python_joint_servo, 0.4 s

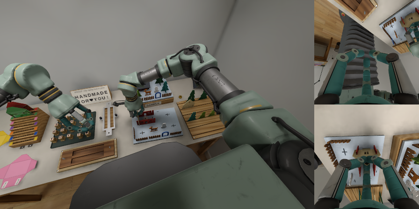R joints 87 14 -113 90 -117 80 -84, 499 -43 89, 2 -3 -100, 76 -65 3, 0, tips 0 -6 146, 5 2 145, -8 5 146. L joints 77 45 -75 102 -102 113 -2, 398 159 244, -43 -36 -83, 86 -44 -25, 14, tips 0 15 147, 13 -7 146, -13 -7 147. Torso joints 457. Base. Head -20 52. Camera 98 -24 672, 58 -21 -79, -34 -94 0
right.servo_j([1.524, 0.244, -1.971, 1.563, -2.046, 1.392, -1.474])
right.gripper.move(0.000)
right.move_thumb(0.000, -0.006, 0.146)
right.move_index(0.005, 0.002, 0.145)
right.move_middle(-0.008, 0.005, 0.146)
left.servo_j([1.338, 0.786, -1.311, 1.787, -1.774, 1.978, -0.030])
left.gripper.move(0.014)
left.move_thumb(0.000, 0.015, 0.147)
left.move_index(0.013, -0.007, 0.146)
left.move_middle(-0.013, -0.007, 0.147)
torso.move(0.457)
base.move(0.000, 0.000, 0.000)
head.move(-0.349, 0.907)

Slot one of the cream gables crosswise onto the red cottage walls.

right.servo_j([1.504, 0.240, -1.978, 1.549, -2.057, 1.376, -1.469])
right.gripper.move(0.023)
right.move_thumb(0.000, 0.014, 0.131)
right.move_index(-0.021, -0.012, 0.123)
right.move_middle(0.019, -0.011, 0.123)
left.move_thumb(0.000, 0.016, 0.146)
left.move_index(0.014, -0.008, 0.147)
